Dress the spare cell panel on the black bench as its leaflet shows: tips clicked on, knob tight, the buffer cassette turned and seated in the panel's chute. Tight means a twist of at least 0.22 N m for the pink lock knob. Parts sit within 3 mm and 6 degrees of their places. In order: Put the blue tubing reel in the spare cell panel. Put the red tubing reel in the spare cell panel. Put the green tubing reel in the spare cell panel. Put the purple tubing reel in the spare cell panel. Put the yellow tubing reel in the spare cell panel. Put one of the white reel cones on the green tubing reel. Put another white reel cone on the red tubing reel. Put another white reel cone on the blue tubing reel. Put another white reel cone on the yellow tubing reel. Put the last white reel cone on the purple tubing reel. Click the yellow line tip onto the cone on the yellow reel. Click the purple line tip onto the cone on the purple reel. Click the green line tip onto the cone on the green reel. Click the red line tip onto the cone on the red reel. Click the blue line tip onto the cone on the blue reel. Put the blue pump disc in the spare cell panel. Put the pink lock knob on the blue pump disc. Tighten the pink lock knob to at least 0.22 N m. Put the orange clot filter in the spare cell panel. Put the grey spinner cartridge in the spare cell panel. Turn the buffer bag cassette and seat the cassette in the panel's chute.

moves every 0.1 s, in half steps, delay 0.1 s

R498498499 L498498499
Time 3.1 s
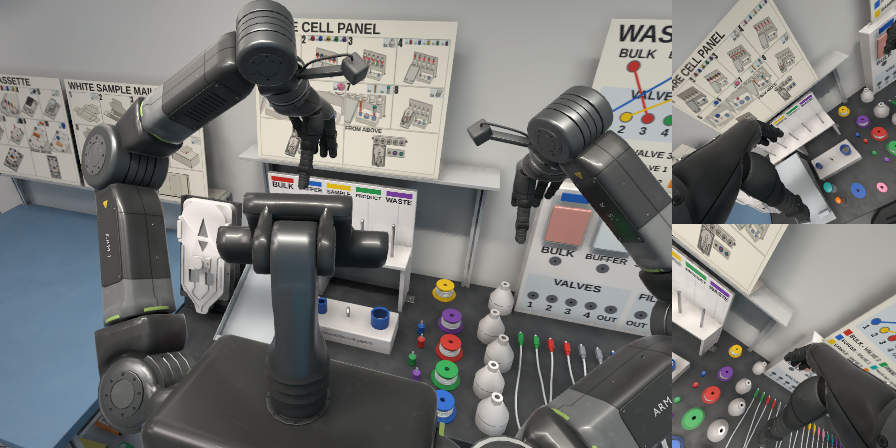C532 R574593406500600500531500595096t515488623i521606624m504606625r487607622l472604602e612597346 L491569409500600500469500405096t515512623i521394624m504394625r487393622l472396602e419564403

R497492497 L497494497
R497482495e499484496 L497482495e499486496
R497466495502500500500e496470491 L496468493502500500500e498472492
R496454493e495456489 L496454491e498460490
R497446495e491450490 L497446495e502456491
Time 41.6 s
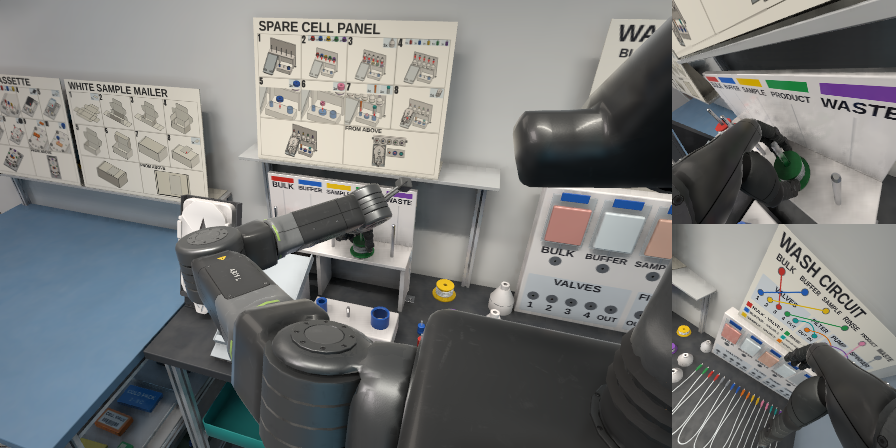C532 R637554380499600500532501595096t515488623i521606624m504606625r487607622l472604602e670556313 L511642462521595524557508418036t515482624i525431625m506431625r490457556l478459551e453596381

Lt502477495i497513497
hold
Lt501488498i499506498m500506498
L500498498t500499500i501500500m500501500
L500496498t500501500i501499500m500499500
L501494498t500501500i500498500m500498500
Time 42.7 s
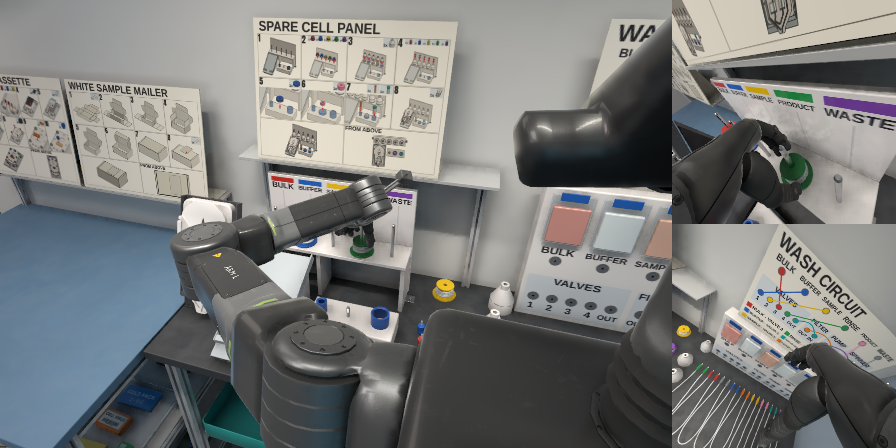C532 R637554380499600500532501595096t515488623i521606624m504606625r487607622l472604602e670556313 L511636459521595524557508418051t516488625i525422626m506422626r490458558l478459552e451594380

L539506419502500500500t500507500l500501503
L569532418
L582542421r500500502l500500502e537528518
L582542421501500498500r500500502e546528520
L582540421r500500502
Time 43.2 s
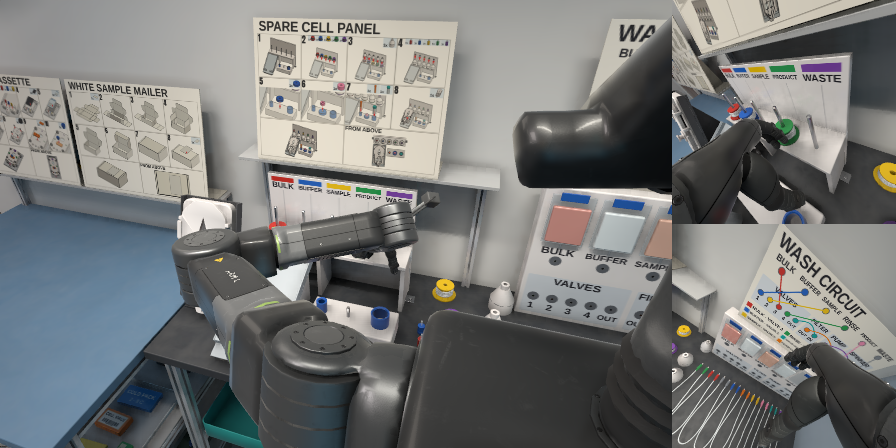C532 R637554380499600500532501595096t515488623i521606624m504606625r487607622l472604602e670556313 L523640440521594525557509419072t515497625i524410626m506410625r490459564l478461557e451596380

L580542422501500498500r500500502l500500502
L584544427
L589548451502500500500e583542520
L593550487l501500501e591534520
L593550522
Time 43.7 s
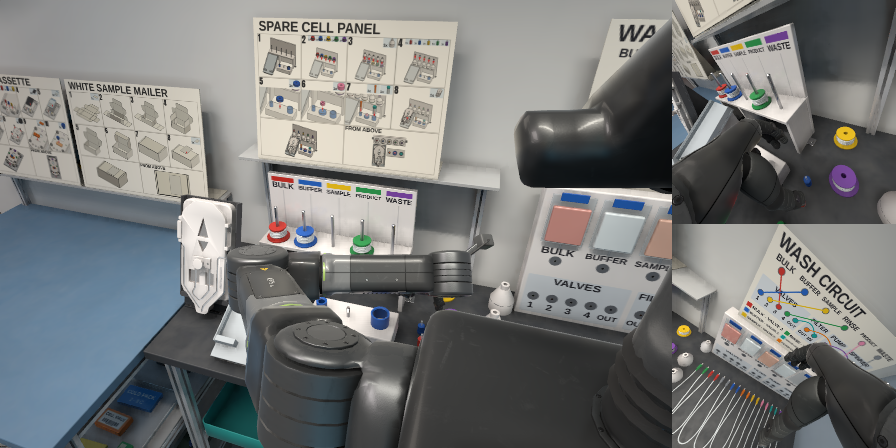C532 R637554380499600500532500595096t515488623i521606624m504606625r487607622l472604602e670556313 L547653425523594527558510419072t515497625i524410626m506410625r490459566l478461559e472608386

L587546548500500498500
L571548549
L543554537
L519546518
L504524507
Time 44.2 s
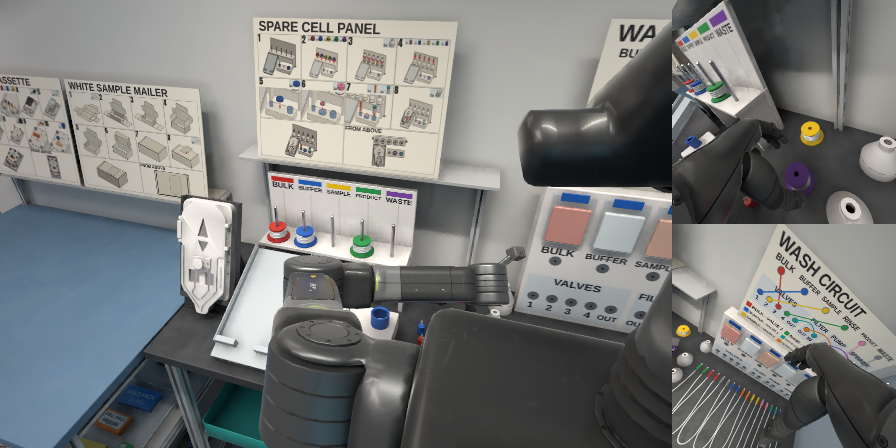C532 R637554380499600500532501595096t515488623i521606624m504606625r487607622l472604602e670556313 L563667434523594527558509419072t515497625i524410626m506410625r490459566l479461560e489614386

hold
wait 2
L498498499
hold
hold
L496498499e499492504
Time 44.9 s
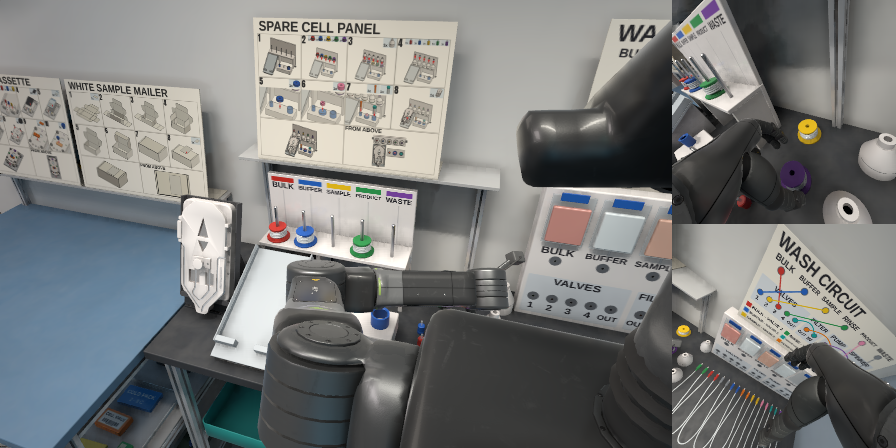C532 R637554380499600500532501595096t515488623i521606624m504606625r487607622l472604602e670556313 L563667434523593527558509419072t515497625i524410626m506410625r490459566l479461560e489615386

hold
hold
hold
L498506499t500498500i500502500m500503500
L498518500500500502500t500496500i500504500m500505500
L500530498i500505500
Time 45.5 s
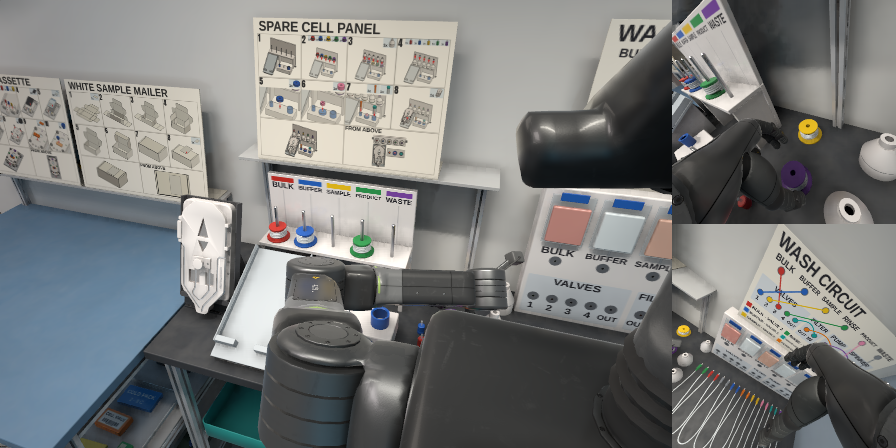C532 R637554380499600500532501595096t515488623i521606624m504606625r487607622l472604602e670556313 L562668434523594527558509419070t516496625i524411625m506411625r490459566l479461560e489614386

L500534498t499496500i500505500m500505500
L500532498t499496500i500505500m500505500
L498526499i500505500m500505500
L500516498t500496500i500505500m500505500
L498510499t500496500i500505500m500505500
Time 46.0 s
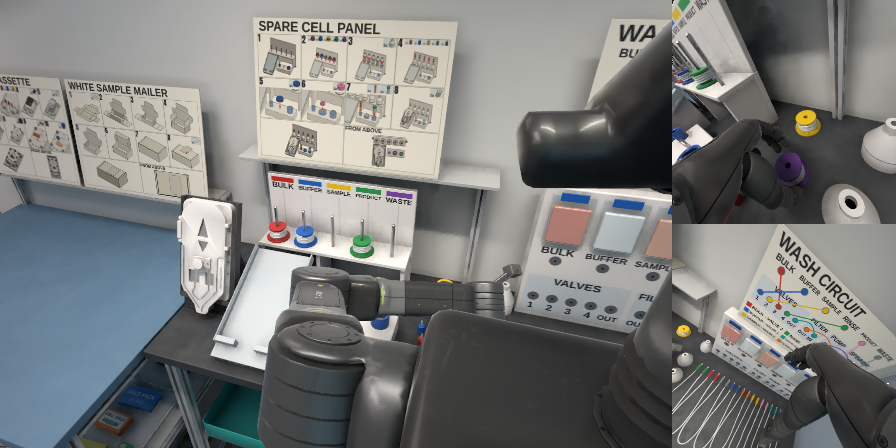C532 R637554380499600500532501595096t515488623i521606624m504606625r487607622l472604602e670556313 L562675435522594527558510419058t515491625i524418625m506419626r490459566l479461560e490617385

Lt500496500i500505500m500505500
Lt500496500i500505500m500505500
Lt500496500i500505500m500505500
Lt500496500i500506500m500505500
Lt500495500i500506500m500505500
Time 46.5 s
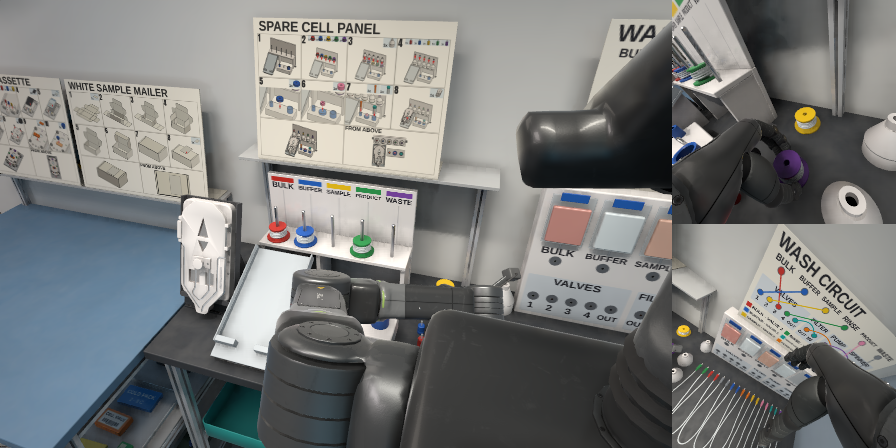C532 R637554380499600500532501595096t515488623i521606624m504606625r487607622l472604602e670556313 L562677435522594527558510419044t515485625i524426626m506426626r490459566l479461560e491618384

Lt500495500i500506500m500505500
Lt500499500i500501500m500501500
Lt501491499i499504499m500504499r500500499l500500499
Lt501482497i499508498m500507497r500500497l500500497
L498482499t502476495i498511497m500510496
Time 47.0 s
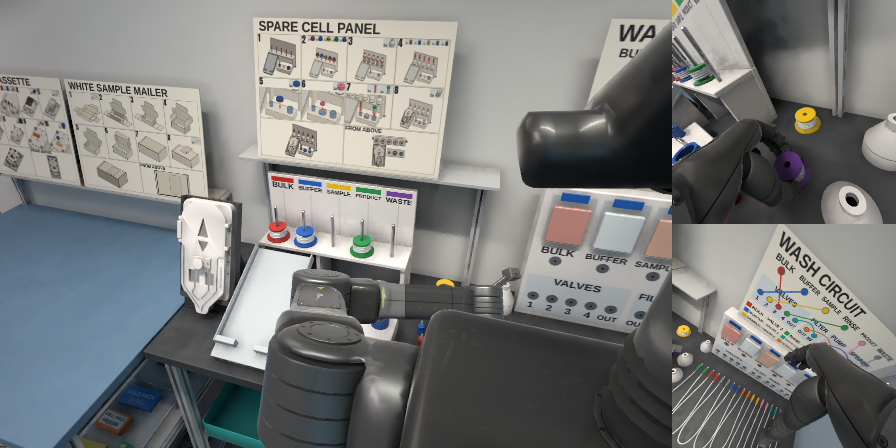C532 R637554380499600500532501595096t515488623i521606624m504606625r487607622l472604602e670556313 L562677435522594527558510419038t515483625i524430626m506430626r490459566l479461559e491618384

L496452499r500500497
L489422505t502479496i499511498m500510497r500500497l501499498e479462517
L478402511500502500500t501483497i499510498m500508498l501499498e468450520
L467392516500504500500t501482497r500500497l501499498e459444520
L463388517t501481496r500500497l500500498e458446516
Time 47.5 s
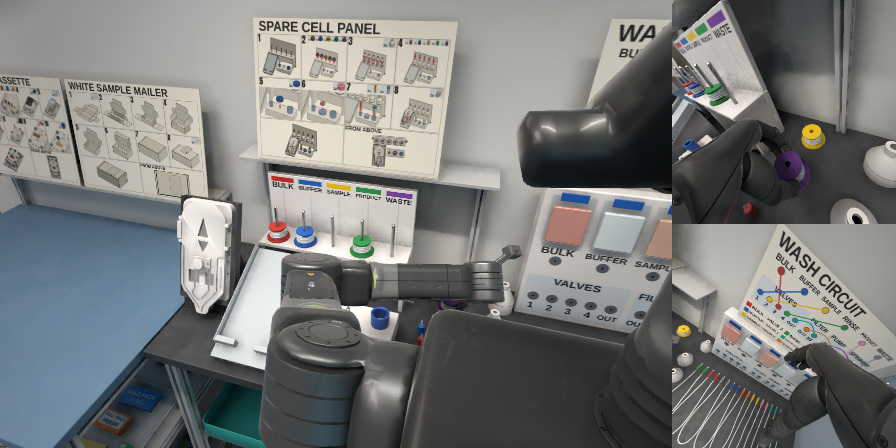C532 R637554380499600500532501595096t515488623i521606624m504606625r487607622l472604602e670556313 L560662436523594527557510418037t515482625i524430626m506431625r490459561l479460555e487612387

L463386517500504500500l500500498e460446513
L463388517r500499497l500500498e463446511
L463390517498504500500m500509497l500499498e467446508
L463388517t501483497e468446505
L455394521498504500500m500508498r499499498l500499499e461448501
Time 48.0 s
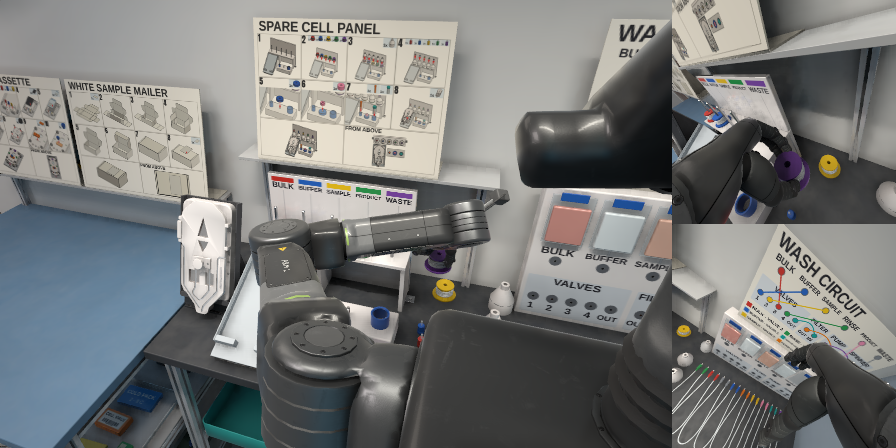C532 R637554380499600500532501595096t515488623i521606624m504606625r487607622l472604602e670556313 L551634441523594526554509417037t515482625i524430626m506431625r490459557l479459552e477599390

L443406528i499509498l500499499
L426426536498506500500
L411452543498508500500
L415480550
L444506550500504502500
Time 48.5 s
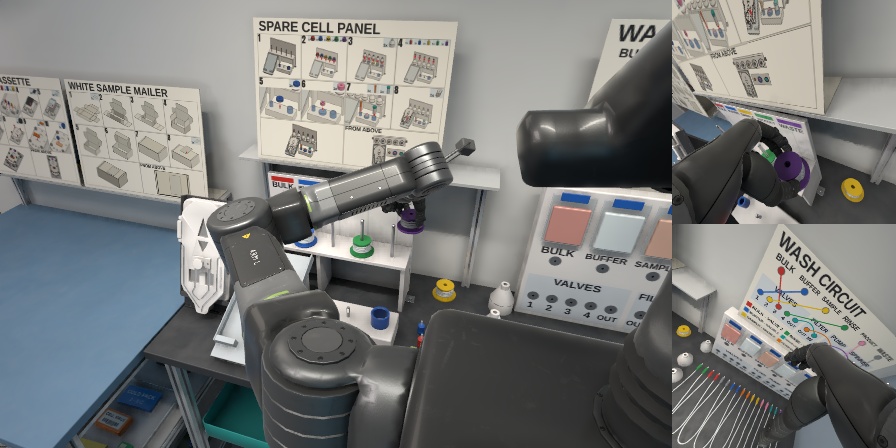C532 R637554380499600500532501595096t515488623i521606624m504606625r487607622l472604602e670556313 L534616449524594523550508414037t515482625i524430626m506431626r490458556l478458551e464589388

L474514537t502482497i499510498m499509497r500499500
L492508518t502483497i499509498m499508497
hold
Lm500508497
hold
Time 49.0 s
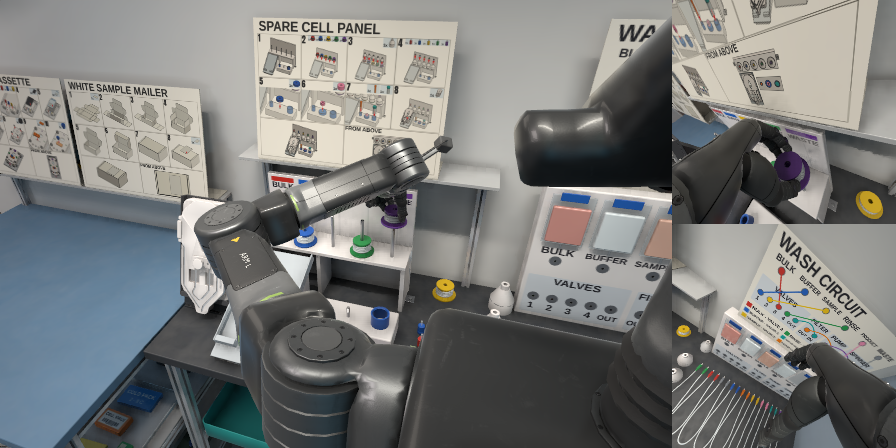C532 R637554380499600500532501595096t515488623i521606624m504606625r487607622l472604602e670556313 L529618456524594523549509413037t515482625i524430626m506431625r490457556l478458551e460589386

L500498498
Le498492500
hold
hold
L500504500500502498500
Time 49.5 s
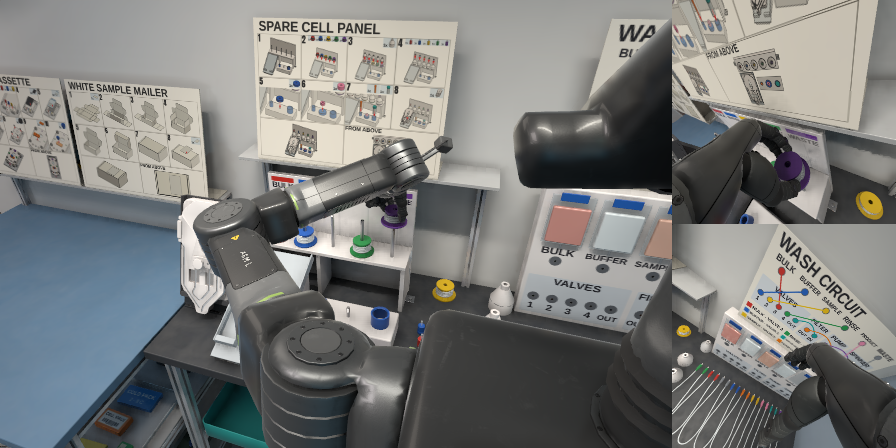C532 R637554380499600500532501595096t515488623i521606624m504606625r487607622l472604602e670556313 L529618456524594523549509413037t515482625i524430626m506431625r490457556l478458551e460588386

L498512500499502496500
L498518500499500496500
L498520500
L500532498
L500548498
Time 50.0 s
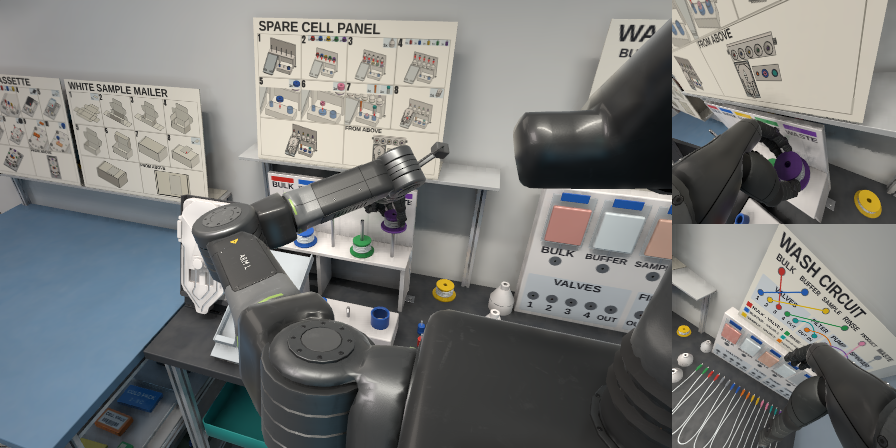C532 R637554380499600500532500595096t515488623i521606624m504606625r487607622l472604602e670556313 L528622457526594522549507413037t515482625i524430626m506431625r490457556l478458551e459590386

L500560498
L500564498
L500562498
L500556498
L500540498e501512498
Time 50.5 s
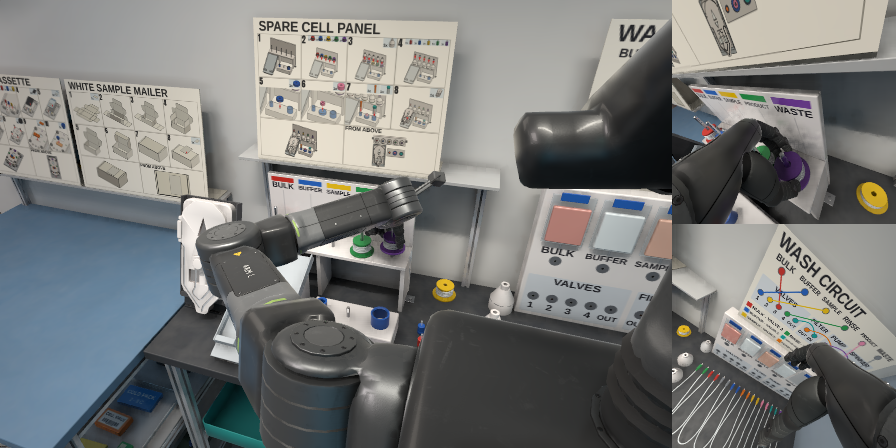C532 R637554380499600500532501595096t515488623i521606624m504606625r487607622l472604602e670556313 L528637456526594522549507413037t515483625i524431626m506431625r490457556l478458551e459596384

L500524498502500500500
L500508498
hold
Lt500481496i498510498
Lt500482497i498509498m500507498
L500500498t500481496i498510498
Lt500490499i499505499m500504499
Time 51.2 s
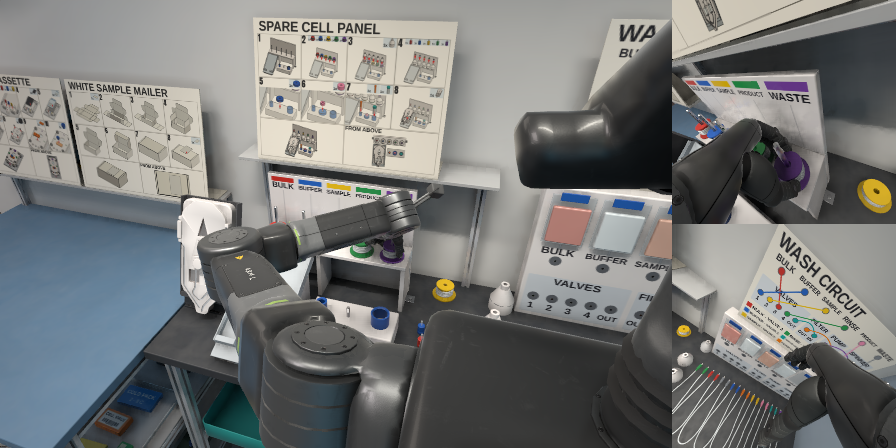C532 R637554380499600500532501595096t515488623i521606624m504606625r487607622l472604602e670556313 L528642456526594523549508413039t515484625i524430626m506431626r490457556l478458551e459598384

L500498498t501500500i501500500m500501500
Lt500501500i501499500m500499500
L500496498t500502500i500498500m500498500
L499486496t500502500i500498500m500498500
L499470496t500502500i500497500m500497500
L492450483t500506500i500490500m500490500r500500503l501502502
L480434459t500510500i499486500m500485500r500501504l500501503
L489422443500498500500t500512500i499484500m500484500r500502507l501502506
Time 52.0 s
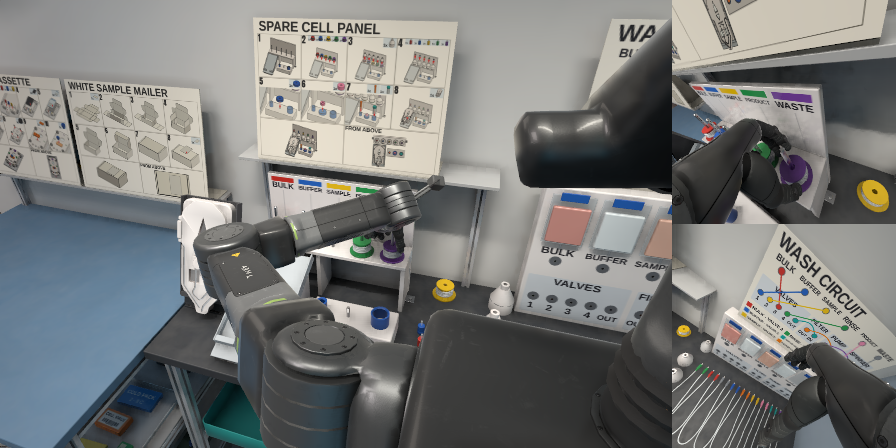C532 R637554380499600500532501595096t515488623i521606624m504606625r487607622l472604602e670556313 L528636454526594523549508413051t515488625i525422626m506423626r490458558l479459552e458597384

L523418439500496500500t500507499l500501504e509468510
L561442451500494500500i500495499r500500503e548480528
L586482472500492500500r500500502l500500502e576500536
L591530493500492500500r500500502e583520532
L581564512e579530523
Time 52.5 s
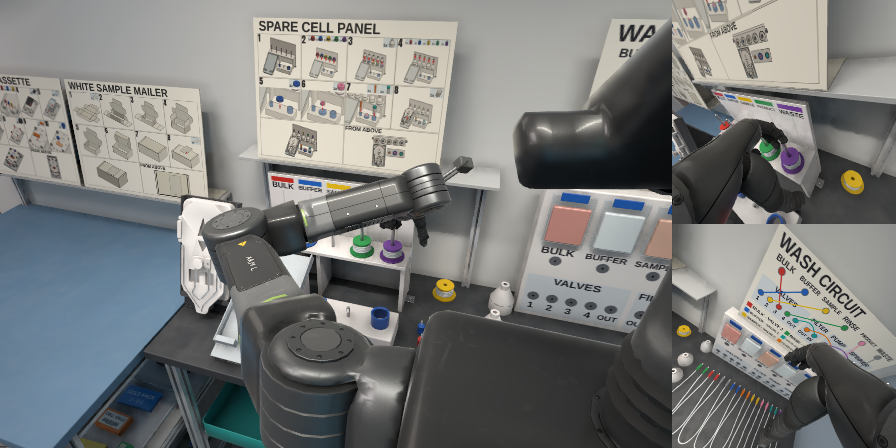C532 R637554380499600500532500595096t515488623i521606624m504606625r487607622l472604602e670556313 L538624444525594525553508416072t515497624i524410625m506410626r490459564l478460557e462592387

L569584521502496501500r500500502l500500501e573538514
L563588522502496500500r500501501e576542509
L564590526502494500500e577542505
L563590531l501501501e580542500
L555588541e577538497
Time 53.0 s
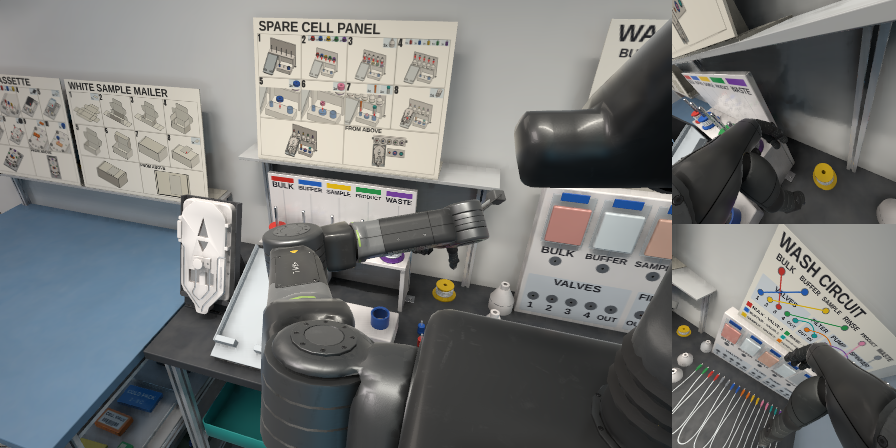C532 R637554380499600500532500595096t515488623i521606624m504606625r487607622l472604602e670556313 L556645450523594526557509418072t515497624i524409625m506410626r490460566l478460559e482601391

L543586554502498500500e574532493
L527580553e566528491
L512572536e547526489
L502550518
L497526505
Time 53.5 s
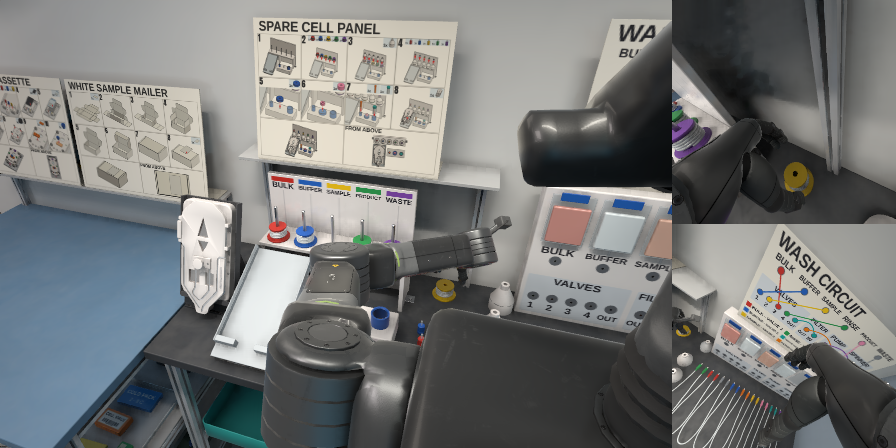C532 R637554380499600500532501595096t515488623i521606624m504606625r487607622l472604602e670556313 L564665461522594527558509419072t515497624i524409625m506410626r490460566l479461560e499609389

hold
hold
hold
L499508502t500495500i500504500m500503499
L497518505t500493500i500506500m500505499
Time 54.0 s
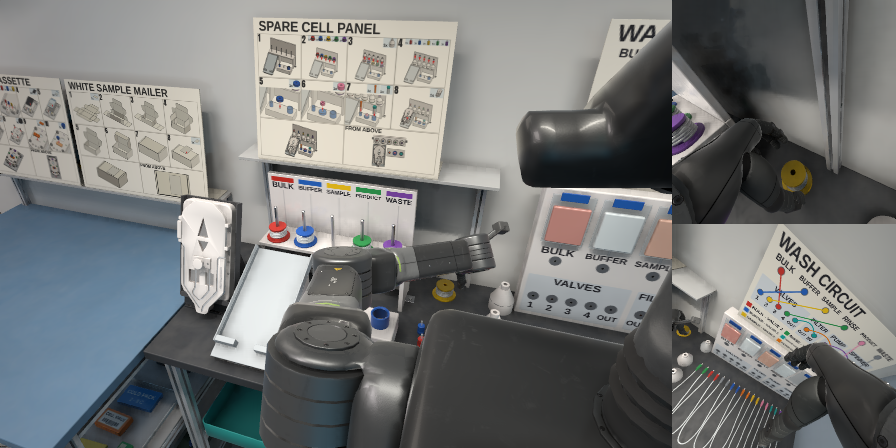C532 R637554380499600500532500595096t515488623i521606624m504606625r487607622l472604602e670556313 L564667461523593527558509419072t515497624i524409625m506410626r490460566l479461560e500610388

L499528502i500506500m500505500
L498532499t500494500i500506500m500505500
L499532496t500494500i500506500m500505500
L498526499i500505500m500505500
L500516498t500495500i500505500m500505500
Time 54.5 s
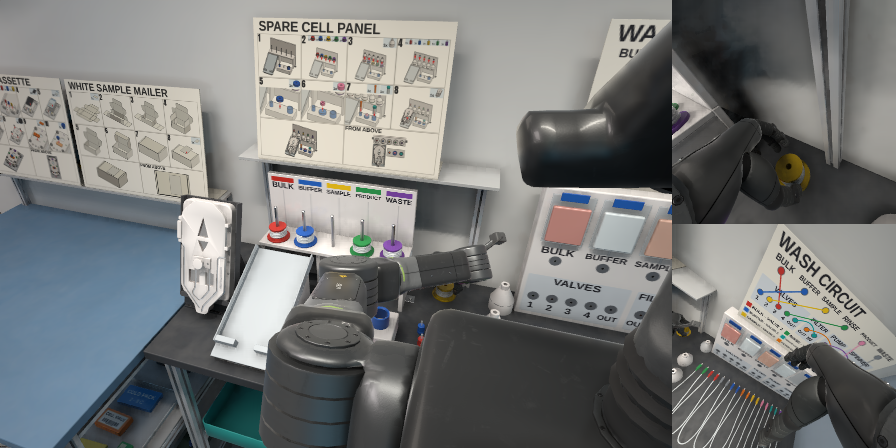C532 R637554380499600500532501595096t515488623i521606624m504606625r487607622l472604602e670556313 L564675462523594527557509419054t515487624i524419625m506418625r490460566l479461560e502613387

L498508499t500496500i500505500m500504500
Lt500496500i500505500m500504500
L498500499t500497500i500504500m500504500
Lt500497500i500504500m500504500
Lt500497500i500504500m500504500
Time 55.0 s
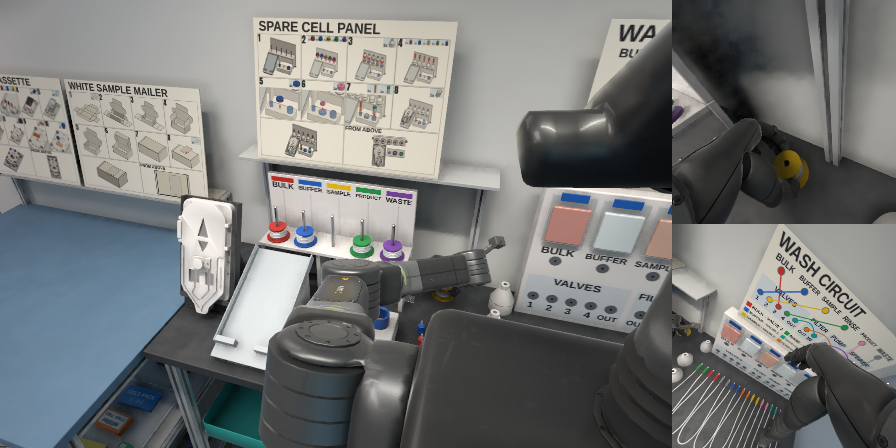C532 R637554380499600500532501595096t515488623i521606624m504606625r487607622l472604602e670556313 L564677462523594527558510419042t515482624i524426625m506425625r490460566l479461560e503614386

Lt500501500i500499500m500504500
Li500499500m500504500
Lt500499500i500501500m501500500
Lt500490499i499505499m500502499r500499499l500499499
Lt501481497i499509499m500506498r500500497l500500497
L498482499t501478495i499511498m500509497l501500497
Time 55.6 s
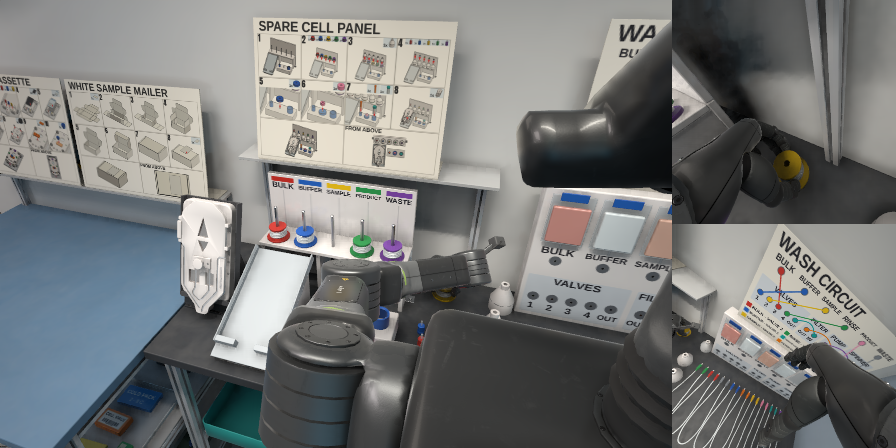C532 R637554380499600500532501595096t515488623i521606624m504606625r487607622l472604602e670556313 L564677462523594527558509419039t515481624i524427625m506428625r490460565l479461559e503615386

L497452497r500500497l501500497
L495418489t501479495i499512497m500511497r500500497l501499497e469466517
L491398478r500500497e457456520
L486390466t502480495r500500497l500500498e455456519
L485388462t502479495r500499497l500500498e458456516
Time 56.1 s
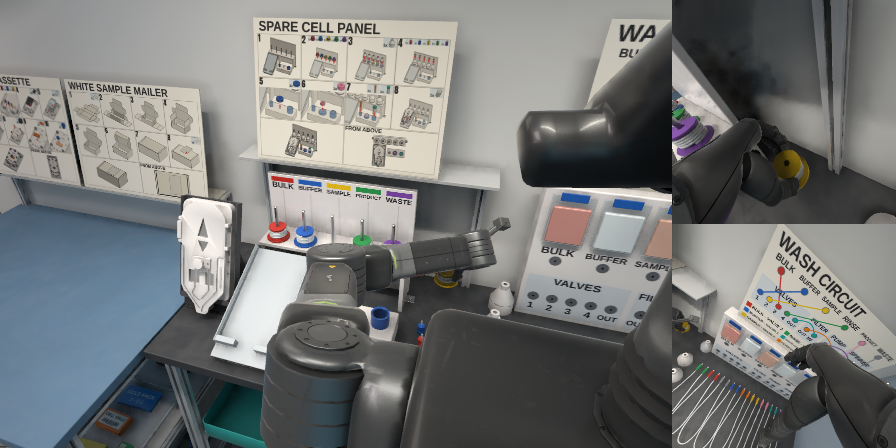C532 R637554380499600500532501595096t515488623i521606624m504606625r487607622l472604602e670556313 L563661459523593527558510419036t515480624i524428625m506428625r490460561l479460554e497609389

L485384460e462456513
L487386460e470456511
L487386460i498511498r500499498l500499498e474454510
L484388458e478454509
L471392464e471454507
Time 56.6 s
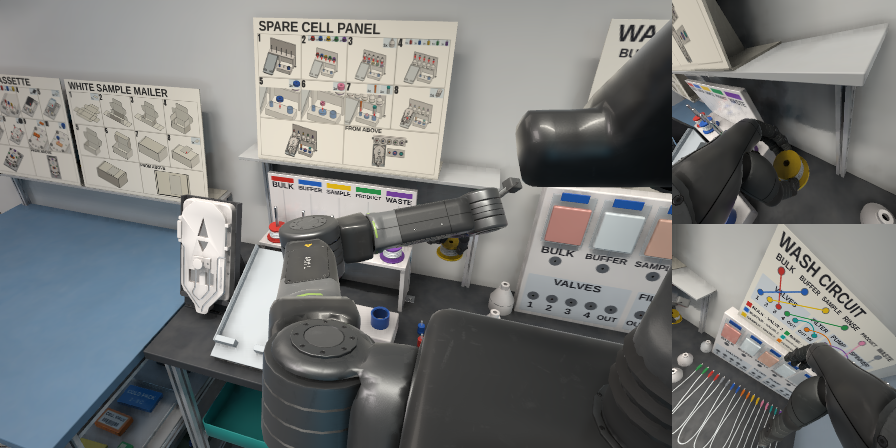C532 R637554380499600500532501595096t515488623i521606624m504606625r487607622l472604602e670556313 L560631448523593527558510419036t515480624i524428625m506428625r490459557l479459552e487596392

L448400469498502500500t503479495r499499499l500499499e451456501
L420422484
L399452497498504500500
L385478508498506500500
L380492515498506500500e397492464
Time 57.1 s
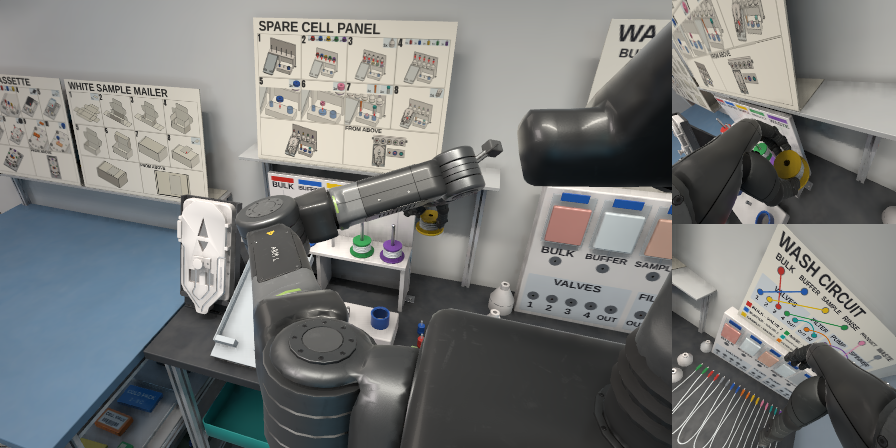C532 R637554380499600500532501595096t515488623i521606624m504606625r487607622l472604602e670556313 L543615445523594526556509418036t516480624i524428625m506429625r490458556l478458551e474590391

L380496522e402490459
L387496524500504500500e407490454
L388496532500506502500e419492453
L393498541499506502500e435492458
L395498551498504500500e448492463
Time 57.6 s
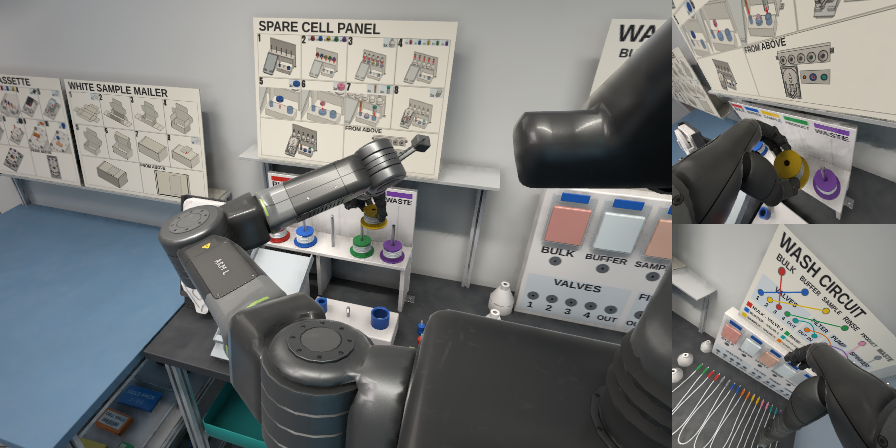C532 R637554380499600500532500595096t515488623i521606624m504606625r487607622l472604602e670556313 L514615452524594524552509415036t516480624i524428625m506429625r490458556l478458551e450588381

L399498558500504500500e460490470
L415504559500504502500e478494483
L449514553
L478516538
L496510517
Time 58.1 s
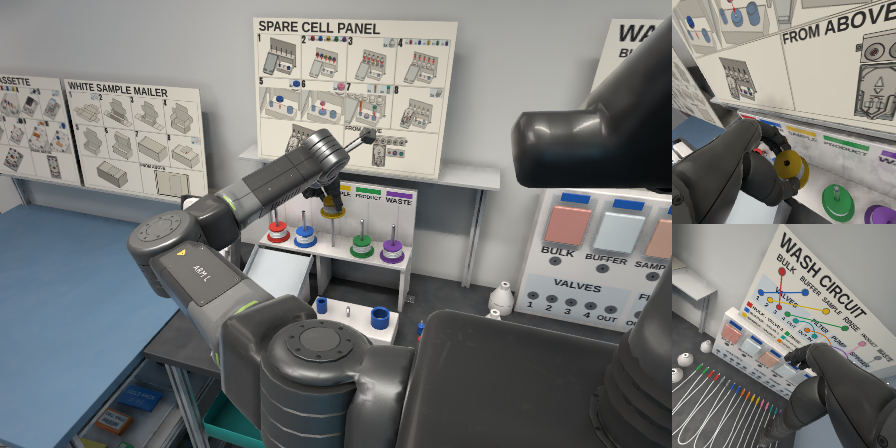C532 R637554380500600500532501595096t515488623i521606624m504606625r487607622l472604602e670556313 L495617466524595522549508413036t516480624i524428625m506429625r490458556l478458551e442586375

hold
hold
hold
hold
hold
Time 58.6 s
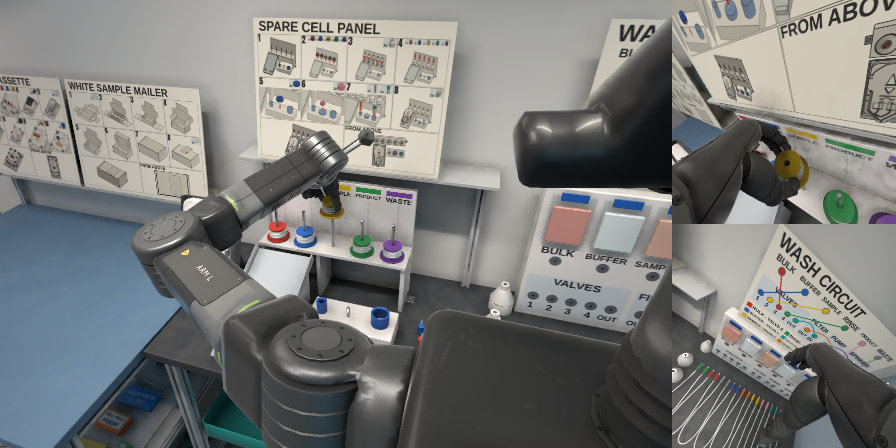C532 R637554380499600500532500595096t515488623i521606624m504606625r487607622l472604602e670556313 L494618467524594523549509413036t516480624i524428625m506429625r490458556l478458551e443587375

L504496499
hold
L503494497
hold
Lt501479495m499509497r500499499
hold
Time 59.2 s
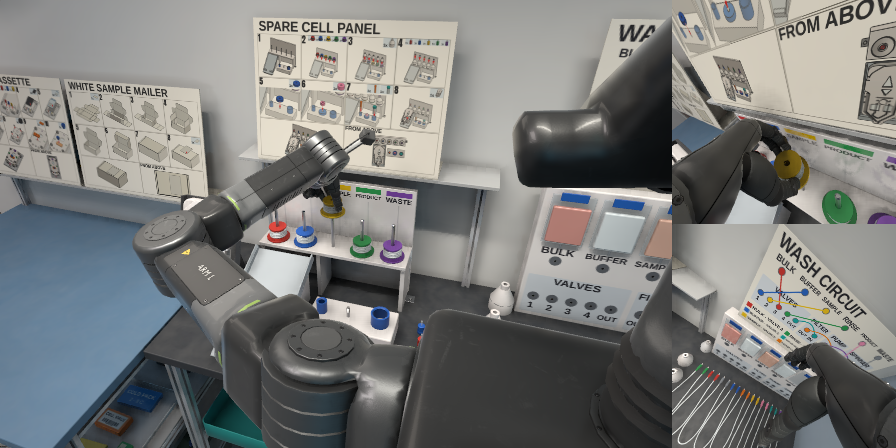C532 R637554380499600500532501595096t515488623i521606624m504606625r487607622l472604602e670556313 L495618467524594523549509413036t516480624i524428625m506429625r490458556l478458551e443587376

L500498498
L500506498500502498500
L498512499499502496500
L498516499499500496500
L498520499
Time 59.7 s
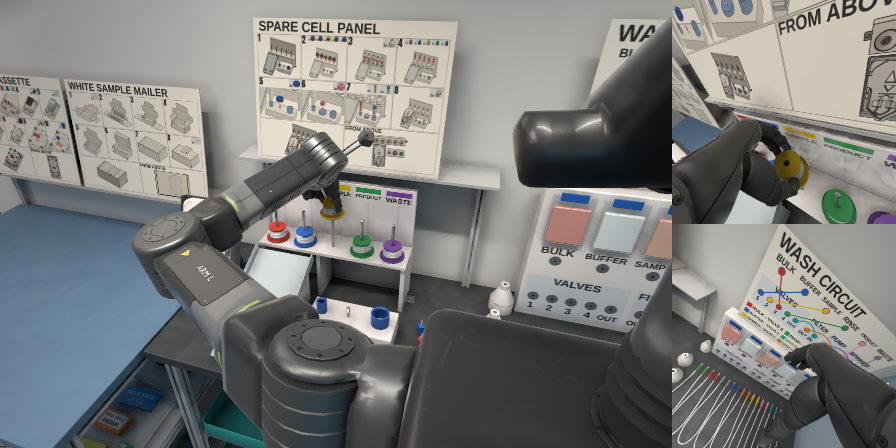C532 R637554380499600500532501595096t515488623i521606624m504606625r487607622l472604602e670556313 L495620467525594522549508413036t516480624i524428625m505429625r490457556l478458551e442587375

L500534498
L501546498
L501558496
L501564496
L500564498
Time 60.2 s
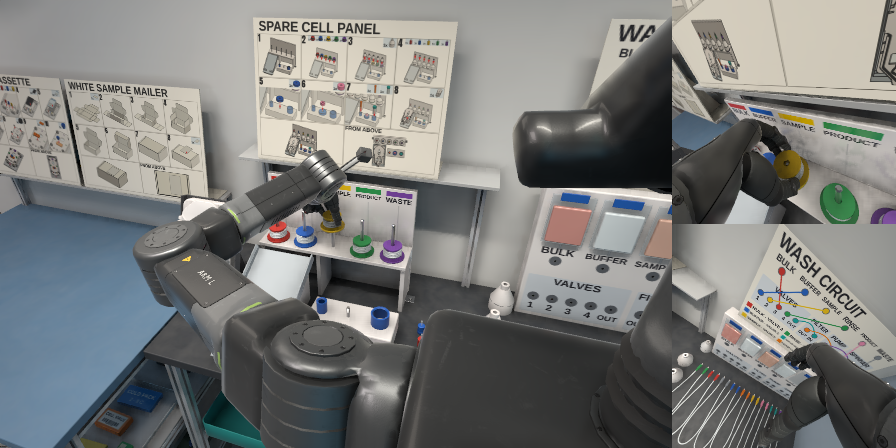C532 R637554380499600500532501595096t515488623i521606624m504606625r487607622l472604602e670556313 L495629467526594522549507413036t516480624i524428625m505429625r490457556l478458550e442591374

L501556498
L501540498t500479495
L499524496500500500500
L500510498
hold
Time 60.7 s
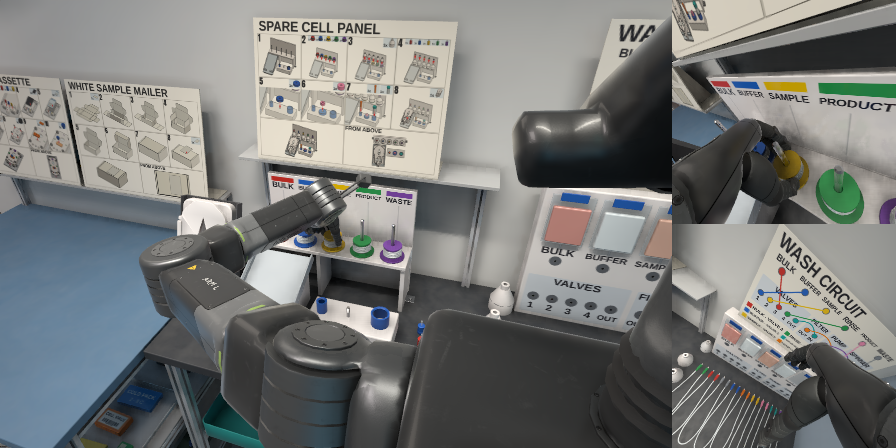C532 R637554380499600500532501595096t515488623i521606624m504606625r487607622l472604602e670556313 L495642467526594522549507413036t515480624i524428625m505429625r490457556l478458550e443595374

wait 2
L500500498t501484496i499509498m500507498
L500498498t500495499i500503499m500502499
L500496498t500501500i500499500m500499500
L499492496t500501500i500498500
L499480496t500501500i500498500m500498500
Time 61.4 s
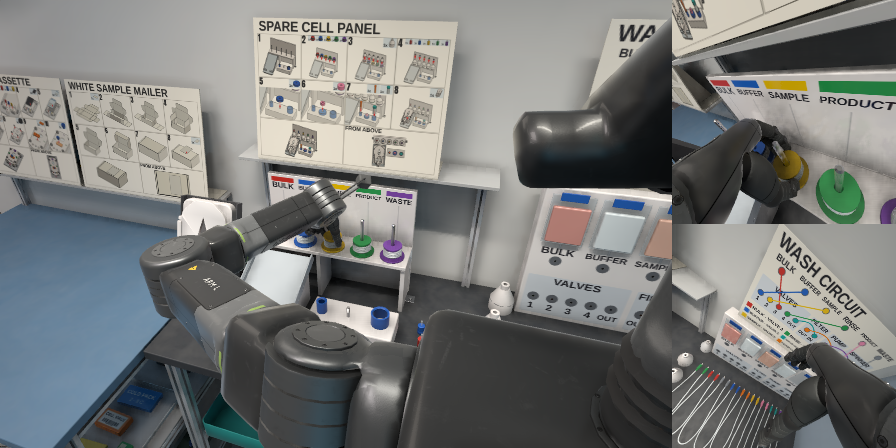C532 R637554380499600500532501595096t515488623i521606624m504606625r487607622l472604602e670556313 L495642467526594522549507413038t515481624i524428625m505428625r490457556l478458550e443595374

L498464492t500502500i500498500m500497500
L487448470t500505500i500494500m500494500r500501501l500501501e476474485
L481442445m500494500r500501502l501503503e460468470
L505452423498498500500m501495500r500500505l500501504e467472475
L542470414497496503500t500501500r500501504l500501503e490490492
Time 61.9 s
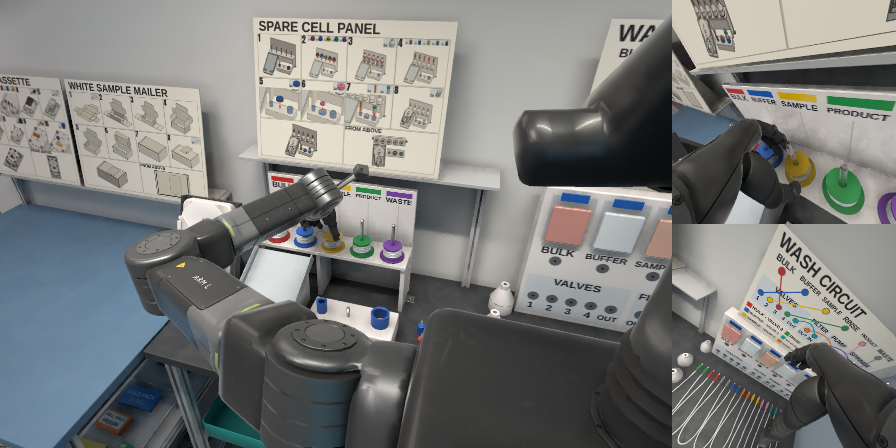C532 R637554380499600500532501595096t515488623i521606624m504606625r487607622l472604602e670556313 L492634462526594522549507413049t515486624i524421625m505422625r490458557l478460552e438591371

L575486415495496503500r500501507l501500506e513500513
L589494424495496505500e531512528
L599508438495494505500r500501505e551516544
L606518451495494503500r500500502l500500502e572526553
L611526464495494503500e587530558
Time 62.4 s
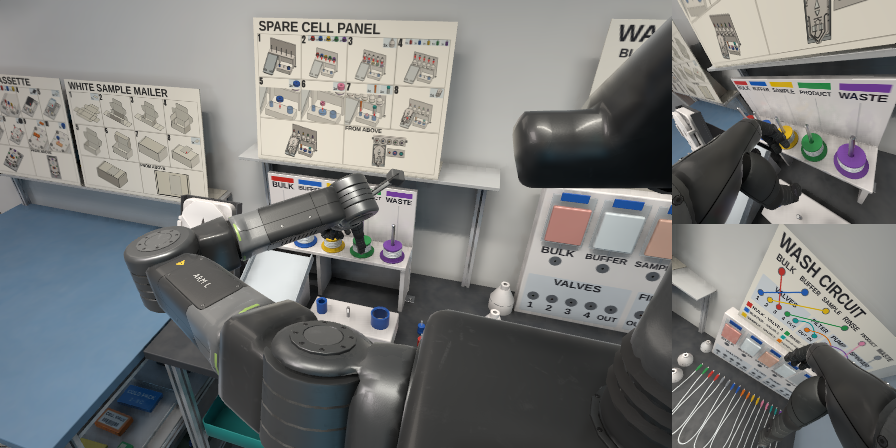C532 R637554380499600500532501595096t515488623i521606624m504606625r487607622l472604602e670556313 L508630443522595521552506415052t515487624i524420625m506420625r490460565l479461559e441591374

L611528472495494503500e595530554
L607532475495494505500e600528549
L607530475495494505500e602526542
L607532473495494505500e607526535
L607528475497496503500e611524528
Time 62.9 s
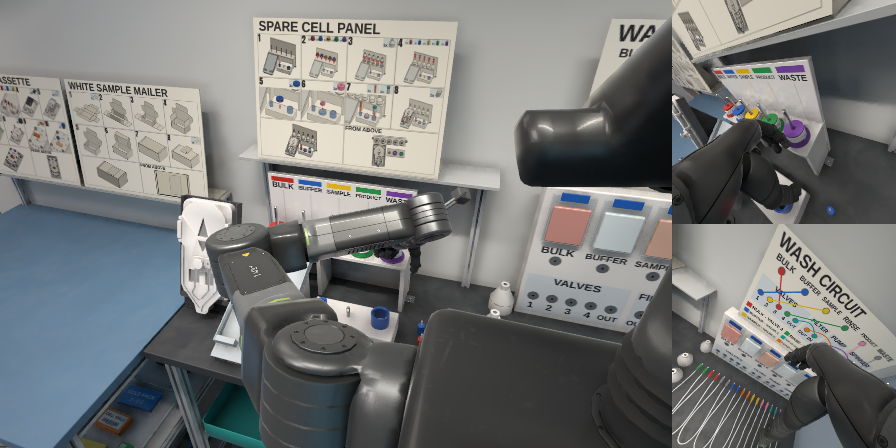C532 R637554380499600500532501595096t515488623i521606624m504606625r487607622l472604602e670556313 L538639436517597517557504418052t515487624i524420625m506420625r490460566l479461560e470600388

L607530475497496503500e611522519
L605530476497494503500e613520511
L605530476497494503500e615520502
L605532476497494503500e618516495
L603532476497496505500e616512488
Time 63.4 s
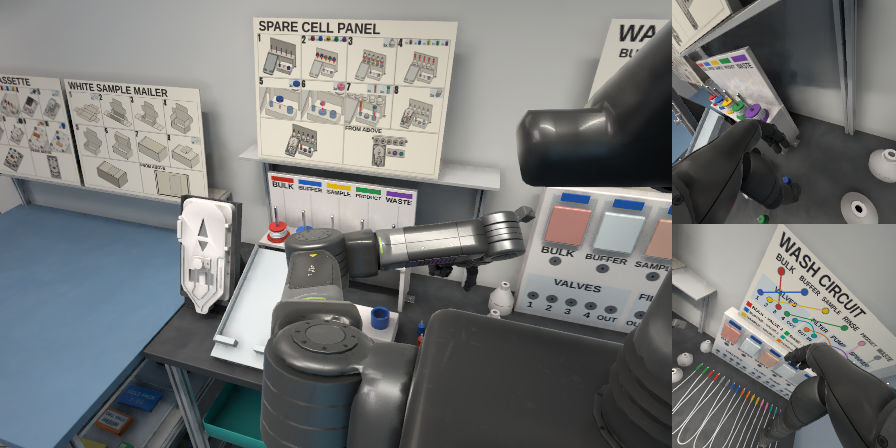C532 R637554380499600500532500595096t515488623i521606624m504606625r487607622l472604602e670556313 L562646431514598515561503421052t515487624i524420625m506420625r490460566l479461560e493604391

L599534477497496503500e613508482
L572542483e583516479
L541546491498498500500
L513534495
hold
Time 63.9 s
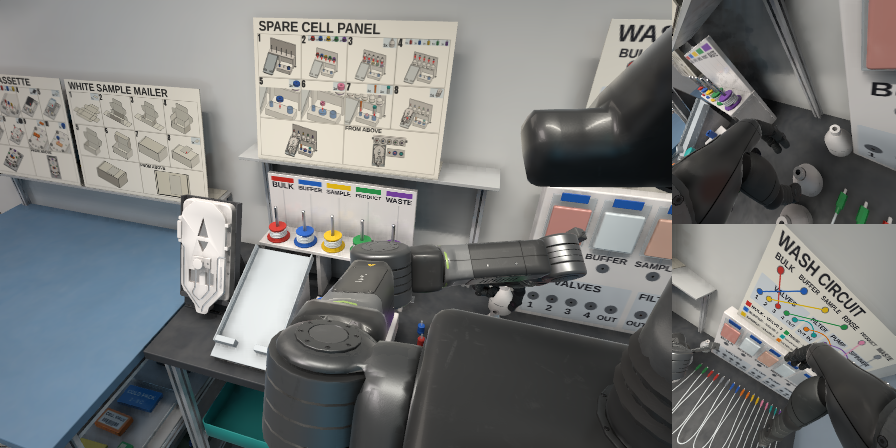C532 R638554380499600500532501595096t515488623i521606624m504606625r487607622l472604602e670556313 L583656426510599512563503423052t515487624i524420625m506420625r490460566l479461560e516607386

hold
hold
hold
hold
hold
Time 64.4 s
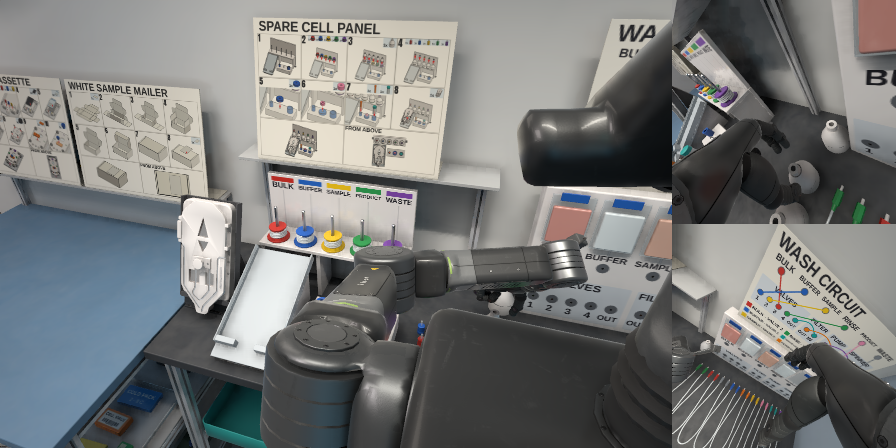C532 R637554380499600500532501595096t515488623i521606624m504606625r487607622l472604602e670556313 L583658426510599512563503422052t515487624i524420625m506420625r490460566l479461560e517608386

L494498501
hold
hold
hold
hold
L496506499t500495500i500505500m500504500
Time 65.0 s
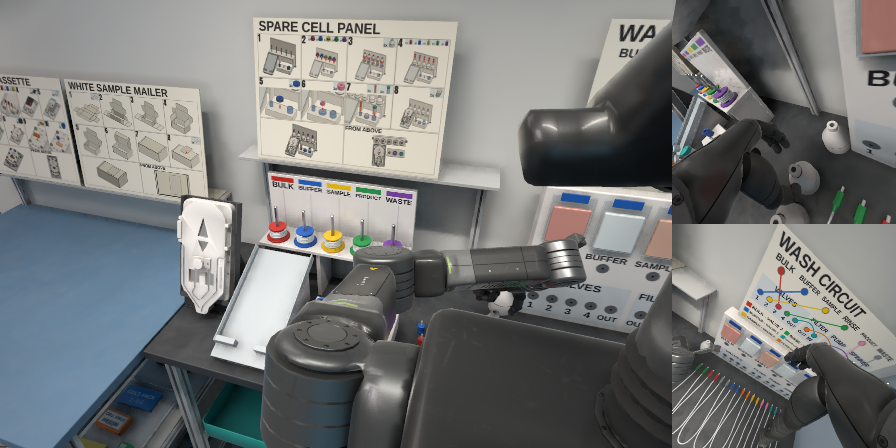C532 R637554380499600500532501595096t515488623i521606624m504606625r487607622l472604602e670556313 L583658426511599512563503422052t515487624i524420625m506420625r490460566l479461560e516608386

L495514497502498500500
L496522499t500495500i500505500m500504500
L498526499t500496500i500505500m500504500
L498526499t500496500i500505500m500504500
L498522499t500496500i500505500m500504500
